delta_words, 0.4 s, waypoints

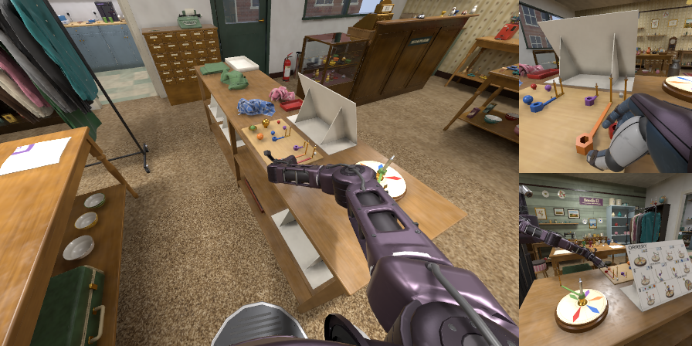R 110 547 582, -18 71 68, 91 -15 40, 22, tips 13 16 105, 13 63 105, 5 36 62, -8 34 55, -18 33 49. Base. Head -10 47. Camera 591, 0 73 68, 100 0 0

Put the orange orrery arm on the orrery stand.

R left 12 down 16 away 25 tipaway 0 close 1t500500500i500500500m500500500r500499499l500500500 B500500500
